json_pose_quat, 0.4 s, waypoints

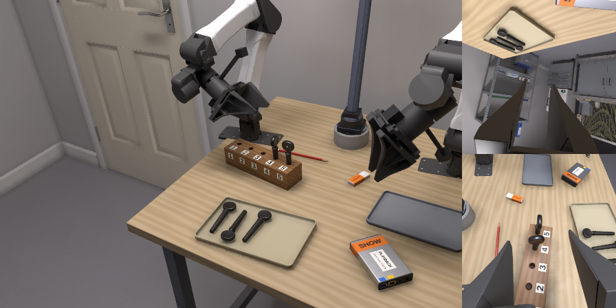R 218 -184 202, 17 82 -55, 97 -3 25, 75. L 394 155 192, 41 -65 -64, 85 53 0, 32. Camera 1205 306 779, -72 -43 -54, -45 89 -11
{"right": {"position": [0.218, -0.184, 0.202], "rotation": [0.239, -0.589, -0.655, -0.408], "gripper": 0.075}, "left": {"position": [0.394, 0.155, 0.192], "rotation": [0.371, 0.440, 0.791, -0.207], "gripper": 0.032}}

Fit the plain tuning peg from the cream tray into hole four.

{"done": true}
